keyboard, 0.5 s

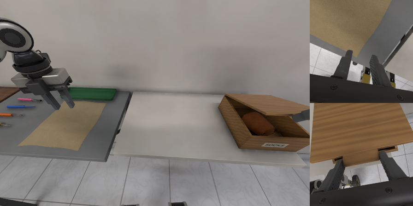R 433 235 196, 2 92 38, 100 0 -6, 70. L -314 264 281, 0 100 0, 98 0 19, 36. Base. Head -2 42. Camera 1207, 0 67 74, 100 0 0

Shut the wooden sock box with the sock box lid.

R> a1 f74 s18 k6 x6
